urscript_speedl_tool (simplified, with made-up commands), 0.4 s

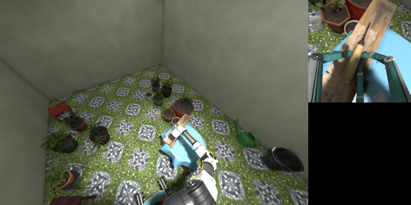R 302 1260 580, 27 82 50, 77 13 -63, 16, tips 0 -28 198, 9 4 200, -5 4 199. Base. Head -28 50. Camera 1732, 0 77 64, 100 0 0

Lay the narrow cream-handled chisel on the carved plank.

speedl(in_tool([-0.019, 0.005, 0.028, 0.00, 0.00, 0.00]), a=5)
rq_move(255)
set_thumb([0.000, 0.000, 0.000])
set_index([0.000, 0.000, 0.000])
set_middle([0.000, 0.000, 0.000])
set_base([0.000, 0.000, 0.000])
set_head([0.00, 0.00])
